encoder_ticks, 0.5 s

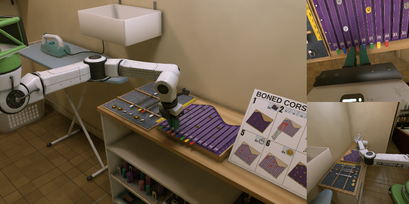R joints 15 87 89 76 -74 -86 110, 695 -480 78, 21 -8 -97, -36 -93 0, 15. Torso joints 326. Base. Camera -269 -798 752, 81 34 -48, 38 -93 -3
2220,3038,3055,2911,1203,1068,3301,15,326,0,0,2048

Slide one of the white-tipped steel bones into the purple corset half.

2033,3034,3062,3025,1198,1085,3373,15,328,0,0,2048
